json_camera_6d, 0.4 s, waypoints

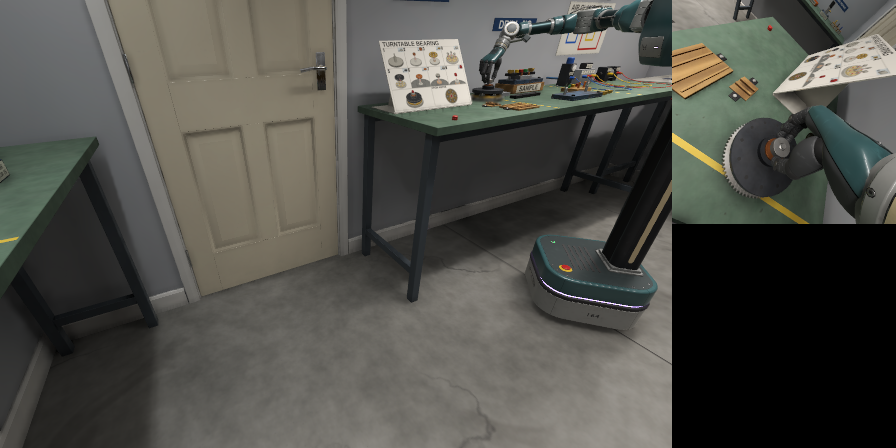R 744 -698 1509, 4 87 50, -84 30 -46, 28, tips 15 25 125, 24 68 126, 6 68 126, -10 41 66, -22 39 59. Base. Camera 1100, -2 -87 -50
{"arm": {"position": [0.744, -0.698, 1.509], "rotation": [0.545, 0.402, -0.736, -0.838, 0.298, -0.457], "gripper": 0.028, "thumb": [0.015, 0.025, 0.125], "index": [0.024, 0.068, 0.126], "middle": [0.006, 0.068, 0.126], "ring": [-0.010, 0.041, 0.066], "little": [-0.022, 0.039, 0.059]}, "base": [0.000, 0.000, 0.000]}

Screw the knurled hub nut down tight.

{"arm": {"position": [0.746, -0.697, 1.509], "rotation": [-0.100, 0.498, -0.861, -0.994, -0.019, 0.104], "gripper": 0.010, "thumb": [0.017, 0.042, 0.121], "index": [0.023, 0.060, 0.123], "middle": [0.006, 0.059, 0.122], "ring": [-0.010, 0.040, 0.061], "little": [-0.021, 0.039, 0.056]}, "base": [0.000, 0.000, 0.000]}
